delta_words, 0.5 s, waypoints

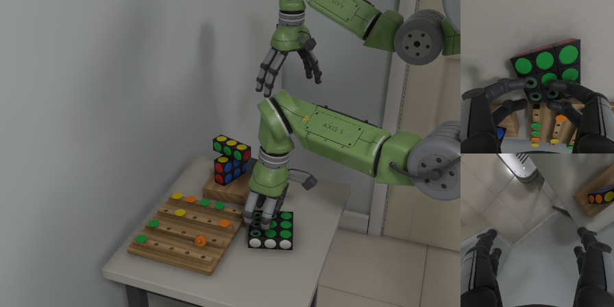R 132 552 1239, 0 100 0, -88 0 -48, 126, tips 18 -74 147, 18 74 147, -18 74 147, -18 -74 147. L 55 709 913, -11 99 9, -38 4 -92, 29, tips 18 22 129, 18 -23 130, -18 -23 131, -18 23 130. Base. Camera 1518, -1 52 86, 100 2 0

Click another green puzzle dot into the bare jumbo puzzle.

R right 0m500500500 L right 1 down 9 tipaway 0 open 1t500502503i500500500m500500500r500500500 B500500500
